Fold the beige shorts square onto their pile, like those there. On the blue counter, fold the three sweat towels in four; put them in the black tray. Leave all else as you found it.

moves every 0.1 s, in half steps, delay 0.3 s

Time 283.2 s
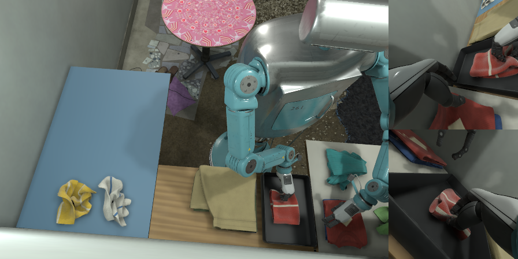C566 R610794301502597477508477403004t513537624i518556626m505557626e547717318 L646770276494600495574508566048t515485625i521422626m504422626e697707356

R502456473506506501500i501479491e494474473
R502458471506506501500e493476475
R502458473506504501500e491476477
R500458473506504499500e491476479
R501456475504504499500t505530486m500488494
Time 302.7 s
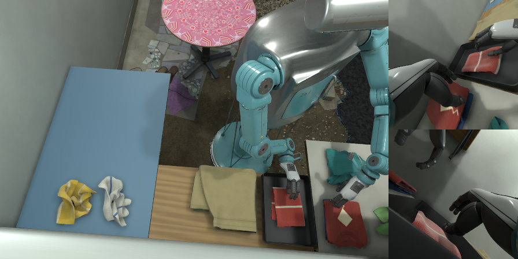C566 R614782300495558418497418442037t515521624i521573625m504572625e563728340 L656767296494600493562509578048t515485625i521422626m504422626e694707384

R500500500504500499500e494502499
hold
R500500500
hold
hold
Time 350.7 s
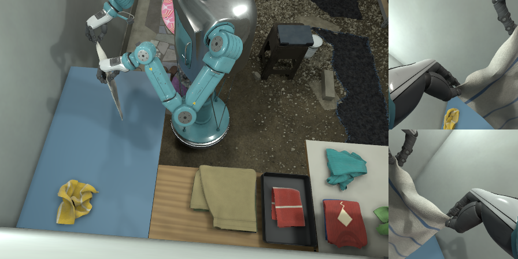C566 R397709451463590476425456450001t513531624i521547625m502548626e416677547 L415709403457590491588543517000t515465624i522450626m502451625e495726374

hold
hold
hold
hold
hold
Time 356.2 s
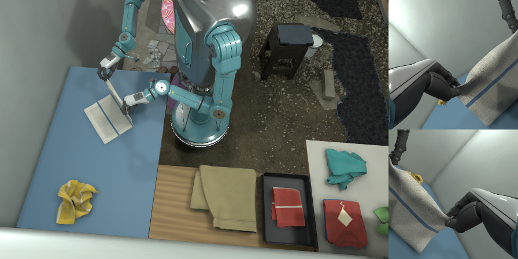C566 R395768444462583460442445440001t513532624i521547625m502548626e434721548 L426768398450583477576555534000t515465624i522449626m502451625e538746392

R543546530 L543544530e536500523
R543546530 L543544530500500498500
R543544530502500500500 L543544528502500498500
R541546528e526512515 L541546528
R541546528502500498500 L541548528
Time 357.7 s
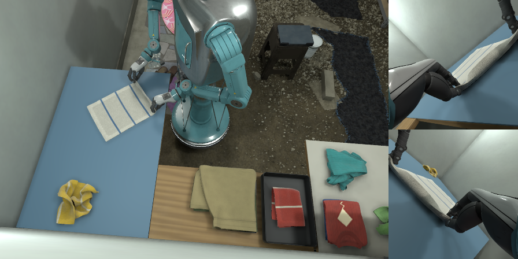C566 R420795461464585462441447439001t513532624i521547625m502548626e453731558 L452796415451585479577553535000t515465624i522449626m502451625e557744405

R502500502498500502500 L502500502498500502500
R503500503495500505500 L505500503497498505500
R506502507493500508500 L509500502495498507500
R506502509491500508500 L511500504496500509500
R508502509491500508500 L511502504494500511500
R508502509491498508500 L509502504494500511500
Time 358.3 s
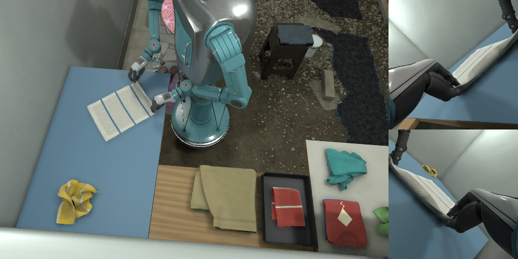C566 R421795461462583460443444440001t513532624i521547625m502548626e454732558 L452795415450583477576555535000t515465624i522449626m502451625e558744405

R506502507493498508500 L507500503496500509500
R503500505495500505500 L507500503497500507500
R503500503497500503500
R500500502498500502500
hold
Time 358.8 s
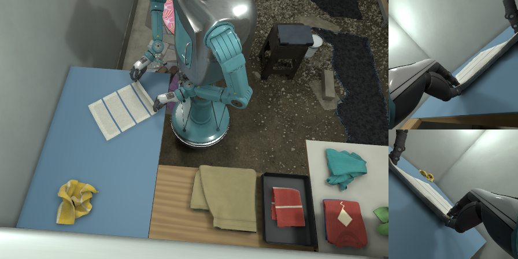C566 R422796463457577454447437444001t514532624i521548625m502548626e457733559 L454795416442577474570563532000t515465624i522449626m502451625e558744404

R500500500
hold
Rt504527490i498484492m503491495 Lt503473488i497519491m502506496
R498496500t503512496i500500498m502504498 L500496500t501490496i499501499m501494500
R498494500t502494500i500519501m501520500 L500494500t500510500i499484500m501482501
R498494502t501487500i500524501m501521499 L502494498t500517501i499478500m501480501
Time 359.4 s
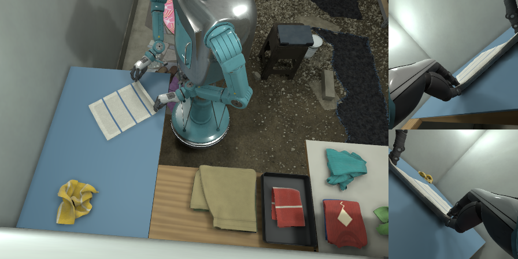C566 R423795463456576453448435444001t514532624i521548625m503549626e457733559 L455795416442577473570564532000t515465624i522449626m503450625e558744404

R500494502t501483501i499521500m501519499 L500494500t500519501i499478499m501483500
R502494500t500489501i500513499m501511499 L500494500t500511500i500487499m501489499
R502494498t500496501i500505500m500505500 L500494500t500503500i500496500m500495500
R500494498 L500494500
R500496500t500501500
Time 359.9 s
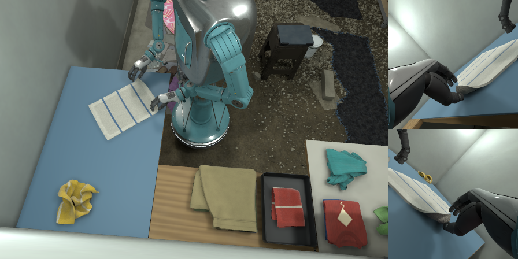C566 R422794463456576453448435444040t515519624i521574625m504574625e457732560 L455794416442577473570564532040t515481624i521425625m504427625e559744404

L500498500
hold
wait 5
R506494509 L511496506
R514488517 L523488511
R524476526 L532476516
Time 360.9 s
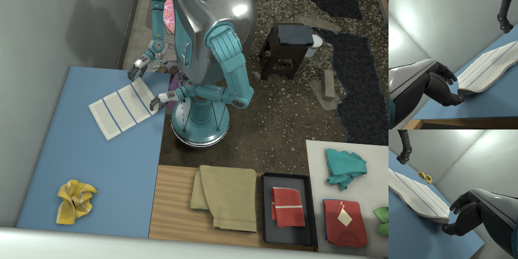C566 R422793463456576453448435444040t515519624i521575626m504575625e457732560 L455793416442577473570564532040t515481625i521426626m504426626e559743404

R528466525502504498500 L532466516500500498500
R522468516505512493500 L520468508502504491500
R511474502508520488500e507502503 L504472501503508487500
R507478494509526486500e506510489 L495474495505512485500
R505476493511528485500 L492472493507512484500e505494474
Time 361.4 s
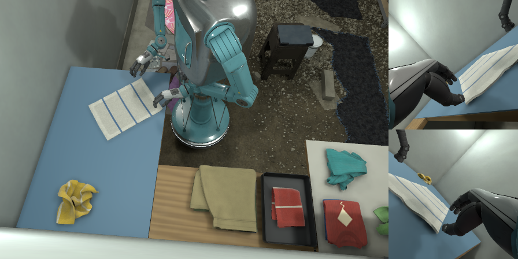C566 R427788468456577455446437445040t515519624i521575626m504574625e459729567 L461788419443578474571563532040t515481625i521426626m504426626e566740404

R505476493511526485500 L491472494507512484500e498496470
R506478491511526485500 L489474494505512485500
R504480491509526486500 L486476493504512483500
R506482491509526486500 L486480491506512482500
R505486493507526484500 L483486489504516483500
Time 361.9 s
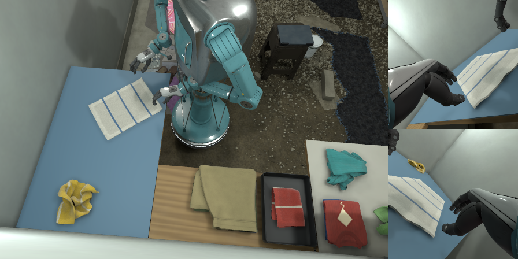C566 R429782468458586472427450454040t515519624i521575626m504574625e461733562 L460781419452586483582551527040t515481625i521426626m504426626e567739398

R505490493504528483500 L479492488501520484500
R503492493503528483500 L472494485501522484500
R502492491501528484500 L466496483501520484500
R502492489501528484500 L457494479501520484500
R504492489501528485500e510520451 L449494474500520482500
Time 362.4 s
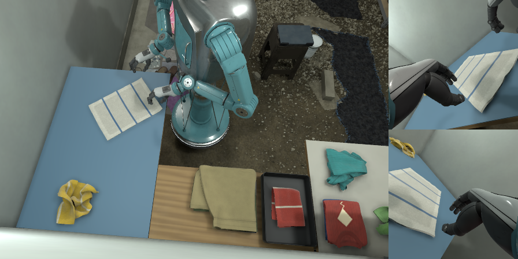C566 R431778466466593487411464472040t515519624i521575626m504574625e464739552 L456777416464593492592537515040t515481625i521426626m504426626e558739385

R504494489501526485500 L444496469501520484500
R504494489501524485500 L442496469501520484500
R504496491501524485500 L442496469501518485500
R504496491501524485500 L442496469501518485500
R502496489501522485500 L442498467501516485500
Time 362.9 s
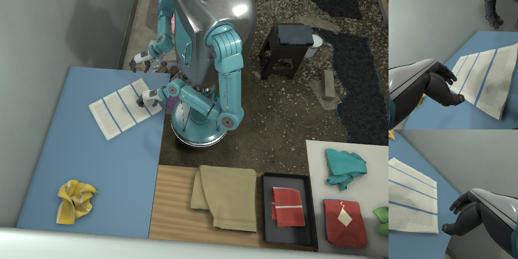C566 R432777464478597494403478495040t515519624i521575626m504574625e468744540 L444776410478597497597522497040t515481625i521426626m504426626e539736371

R502496489501520487500 L440496468499516488500
R502496491501520487500 L440496470500516490500
R504496491501520487500 L440496470502514489500
R504496489502518489500 L440498470501514487500
R502498491500518490500 L443500471499514488500
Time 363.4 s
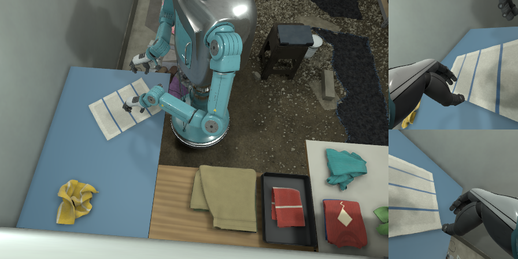C566 R434776461491600499402492516040t515519624i521575626m504574625e471747529 L427775401491600499598509480040t515481625i521426626m504426626e520730364

R503500493500514492500 L454500477500512492500
R503500495501510494500 L468500484501508494500
L482498492
R500498498500502498500 L493500497
L500500500
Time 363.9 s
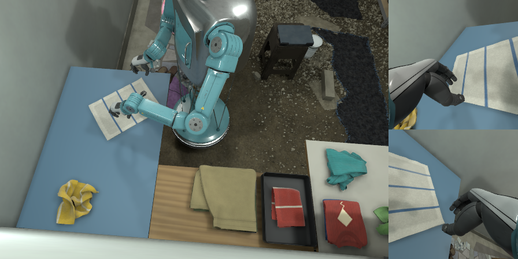C566 R435775459500600500405500530040t515519624i521575626m504574625e473747521 L415775394500600500595500470040t515481625i521426626m504426626e506724363

R500500500
hold
B500502497
B501509489
B503519477
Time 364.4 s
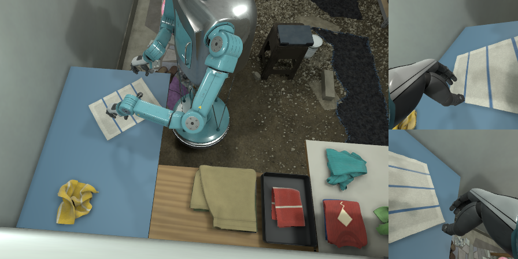C566 R435775459501600500405501531040t515519624i521575626m504574625e473747520 L414775394500600500595500470040t515481625i521426626m504426626e505724363

B504529465
B506537454
B507544445
B509550437
B510555431
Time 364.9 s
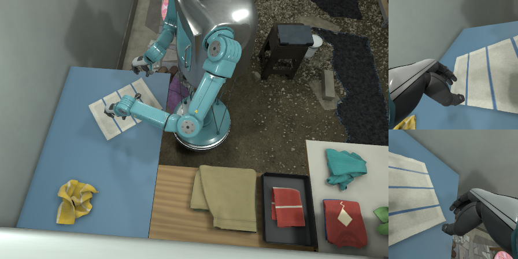C566 R436775457501600500408501539040t515519624i521575626m504574625e480747513 L410775394500600500592500462040t515481625i521426626m504426626e496724354

B510558426
B511559424
B511559425
B511558427
B510555431
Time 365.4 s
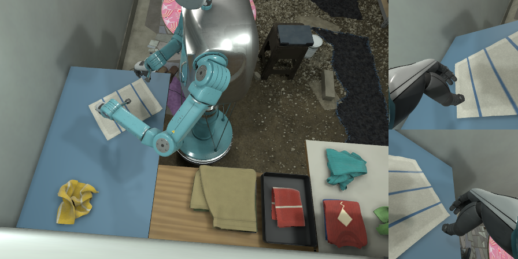C566 R439775450500600500421501561040t515519624i521575626m504574625e497747492 L397775395500600500580500439040t515481625i521426626m504426626e469724334

B509550437
B507544445
B506536454
B504528464
B503519476
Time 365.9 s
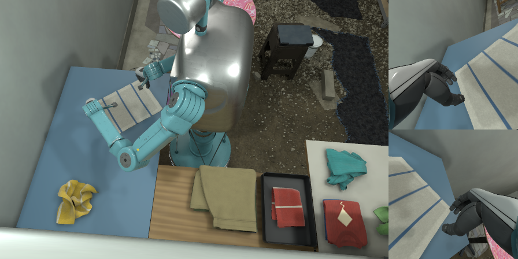C566 R440775441500600500440501580040t515519624i521575626m504574625e506747468 L385775400500600500561500421040t515481625i521426626m504426626e440724322

B501509488
hold
hold
hold
hold
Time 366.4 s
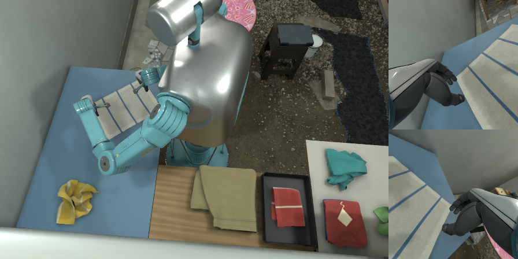C566 R440775438500600500448500585040t515519624i521575626m504574625e508747461 L381775403500600500553500415040t515481625i521426626m504426626e430724320

hold
hold
R500502500 L500502500t500499500i500501500m500501500
R498508500t500494500i500506500m500506500 L500508500t500504500i500496500m500495500
R498518502500498500500t500493500i500507500m500507500 L502518500t500507500i500493500m500493500
R499530506 L502530498500498500500
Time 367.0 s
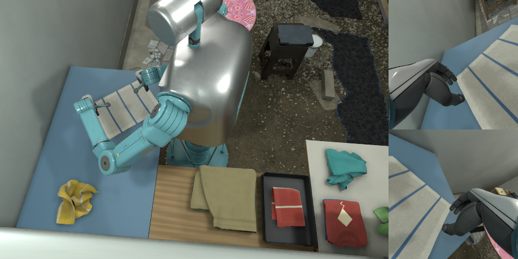C566 R440775439500600500448501585040t515519624i521575626m504574625e508747461 L381775403500600500553500415040t515481625i521426626m504426625e431724320

R498540509500498500500 L502538498500496500500
R495542507500496500500 L502542498
R495542507500496500500 L502544498500496500500
R495542507500496500500 L502544498500496500500
R497542505500496502500 L502542498500496500500
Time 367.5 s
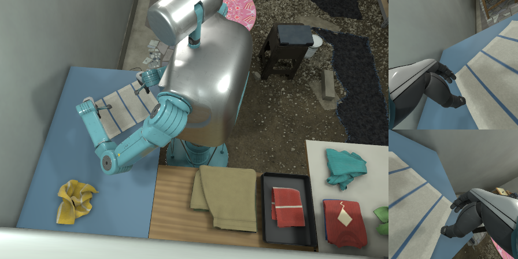C566 R439782440501600500447501585053t515513624i521581626m504581625e511748462 L382782402500600500554500416053t515487625i521419626m504419626e433726322

R498542502500496502500 L500542498
R500542502500496500500e504500507 L500542500500498500500
R500534502e499500506 L500534500
R498524500 L500524500
R500514498 L500514500
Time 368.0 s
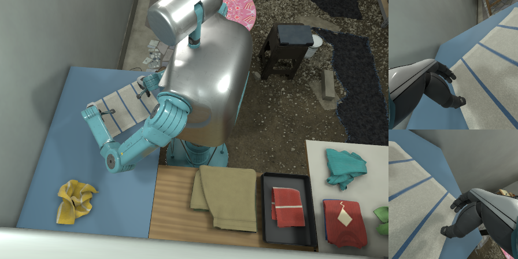C566 R438794441500600500443500582054t515513624i521581626m504581625e513748463 L382794402501600500557499418053t515487625i521419626m504419626e435730325

hold
R500500500
hold
hold
R500500500
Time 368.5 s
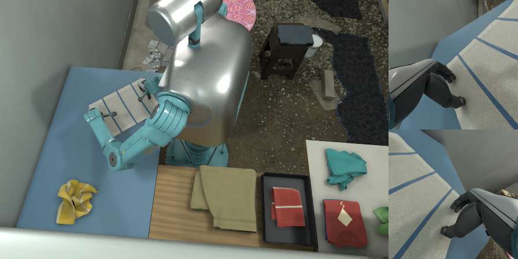C566 R438798441500600500443500582054t515513624i521581626m504581625e513748463 L382798402500600500557500418053t515487625i521419626m504419626e436730326

R500504500 L500504500
R500506500 L500506500
R500506500 L500508500
R500506500 L500506500
R500508500 L500506500
R500508500 Lm500499500
L502506500
